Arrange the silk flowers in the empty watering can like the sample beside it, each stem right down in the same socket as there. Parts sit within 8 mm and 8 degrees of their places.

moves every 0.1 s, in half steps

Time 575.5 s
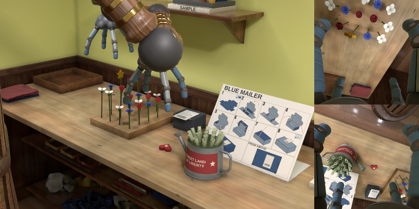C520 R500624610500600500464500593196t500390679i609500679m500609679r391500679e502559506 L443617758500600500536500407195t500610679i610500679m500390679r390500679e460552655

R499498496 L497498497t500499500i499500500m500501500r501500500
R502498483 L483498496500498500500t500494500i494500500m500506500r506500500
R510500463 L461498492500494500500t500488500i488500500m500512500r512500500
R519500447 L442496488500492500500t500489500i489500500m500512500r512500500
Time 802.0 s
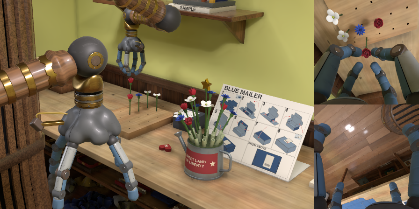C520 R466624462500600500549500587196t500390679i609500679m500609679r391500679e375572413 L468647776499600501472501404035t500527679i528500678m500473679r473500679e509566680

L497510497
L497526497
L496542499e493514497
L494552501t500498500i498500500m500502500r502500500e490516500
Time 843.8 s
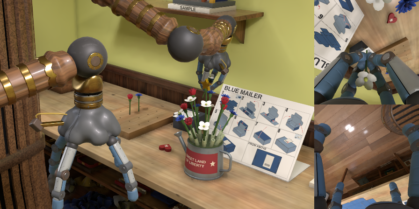C520 R466624461500600500549500587196t500390679i609500679m500609679r391500679e375572413 L554635679481595526447513416000t500509678i510500679m499490679r490500679e520567568

L552466419500502510500t500494496i491500495r510499494e492476463
L552466419502502510500t500494497i492500496m499510495r509499495e494474464
L551468415500502510500t500495497i493500496m499509495r508499495e495474468
L549472414500502510500e496476474
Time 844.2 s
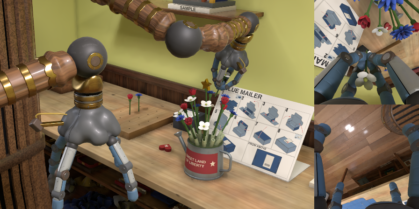C520 R466624461500600500549500587196t500390679i609500679m500609679r391500679e375573413 L566628660474593528445510417000t500510678i510500679m499490679r490500679e518562560

L545478413500504510500i492500495r509499495e495478477
L542484409500504510500e495480478
L537492406500502510500e496484482
L533500405499502513500e495488487
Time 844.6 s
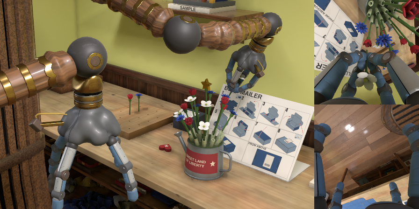C520 R466624461500600500549500587196t500390679i609500679m500609679r391500679e375573413 L575624640467590529443506418000t500510678i510500679m499490679r490500679e517557555

L523518409499504513500t500493496i491500495m499511494r510499494e494496491
L513538417498504511500i490500495m499512493r512499494e492504491
L497558431498504511500i491500495m499511494r510499494e489518496
L486572446500504508500i490500495m499512493r511499494e488528501
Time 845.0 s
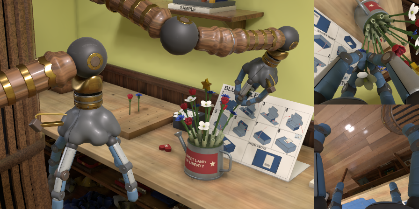C520 R465624461500600500549500587196t500390679i609500679m500609679r391500679e375573413 L578632621460586531440501420000t500510678i510500679m499490679r490500679e514559552

L476580466499504506500t500492496i489500494r512499493
L470578486497504507500
L473562500
L479544507498502502500
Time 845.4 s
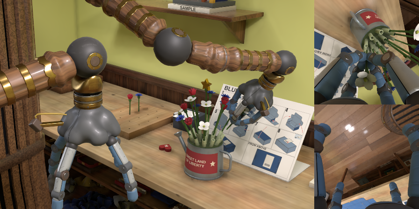C520 R465624461500600500549500587196t500390679i609500679m500609679r391500679e375573413 L573648616457584532438497422000t500509679i510500679m499490679r490500679e510567553

L487524507
Lt500495497i493500496m499509495r508499495
hold
hold
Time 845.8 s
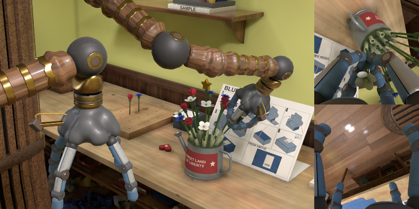C520 R465624461500600500549500587196t500390679i609500679m500609679r391500679e375573413 L572651617456584532437497422000t500510679i510500679m499490679r490500679e509569553

hold
hold
L499498504
L499500506
L499500504
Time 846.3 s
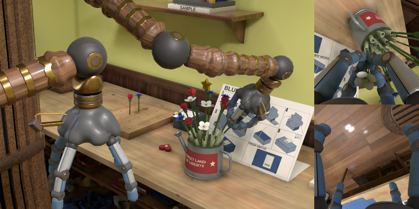C520 R465624461500600500549500587196t500390679i609500679m500609679r391500679e375573413 L572651617456584532437497422000t500510679i510500679m499490679r490500679e509569553

hold
hold
L496504501502502498500
L494510501503502497500
L492512502503502497500e495504497
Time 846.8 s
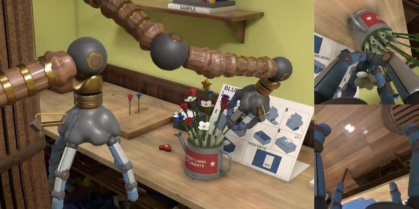C520 R465624461500600500549500587196t500390679i609500679m500609679r391500679e375573413 L571652617458584533437499423000t500510679i510500679m499490679r490500679e508570553

L493512504
L493510506
L493508508500500502500
L492506512502500502500
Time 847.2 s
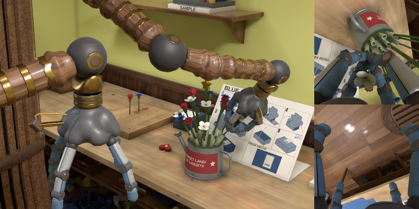C520 R465624461500600500549500587196t500390679i609500679m500609679r391500679e375572413 L570654618458584534436499423000t500510679i510500679m499490679r490500679e507571552

L492508518502500502500
L492510518502502502500
L491512514505502503500
L490514510
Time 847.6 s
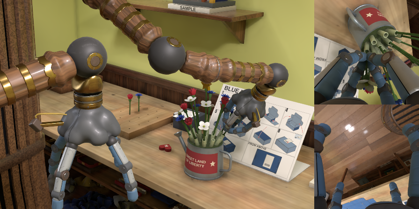C520 R465624461500600500549500587196t500390679i609500679m500609679r391500679e375572413 L569657621457582537435500424000t500510678i510500679m499490679r490500679e506573554

L490514508503500503500
L493508506502500502500
hold
L498500502
